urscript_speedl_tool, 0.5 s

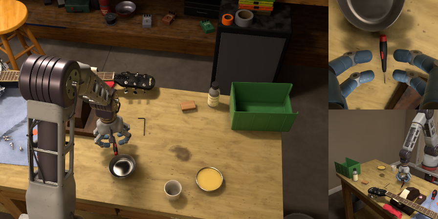R -217 1148 743, -1 100 0, -98 -1 -21, 30, tips 18 -23 131, 18 23 131, -18 23 131, -18 -23 131. Base. Camera 1194, -2 79 61, 100 2 0

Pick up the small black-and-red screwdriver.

speedl(in_tool([0.002, 0.001, 0.077, 0.02, 0.00, -0.03]), a=5)
rq_move(199)
set_thumb([0.000, 0.000, 0.000])
set_index([0.000, -0.002, 0.000])
set_middle([0.000, 0.000, 0.000])
set_ring([0.000, 0.002, 0.000])
set_base([0.000, 0.000, 0.000])
